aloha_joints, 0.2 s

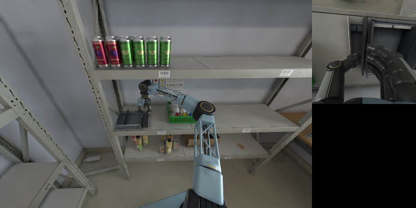R joints 38 80 99 87 102 -94 154, 801 84 1023, 2 11 -99, 23 97 11, 12, tips 0 -18 176, 30 16 178, 0 17 178, -30 17 178. Torso joints 480. Base. Head -15 34. Camera 25 180 1650, 80 -22 -56, -27 -96 0
[0.661, 1.398, 1.733, 1.510, 1.789, -1.645, 2.683, 0.08, 0.000, -0.018, 0.176, 0.030, 0.016, 0.178, 0.000, 0.017, 0.178, -0.030, 0.017, 0.178, 0.480, 0.000, 0.000, 0.000, -0.270, 0.594]

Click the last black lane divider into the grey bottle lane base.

[0.671, 1.417, 1.724, 1.526, 1.780, -1.618, 2.692, 0.08, 0.000, -0.018, 0.176, 0.030, 0.016, 0.178, 0.000, 0.017, 0.178, -0.030, 0.017, 0.178, 0.480, 0.000, 0.000, 0.000, -0.270, 0.595]
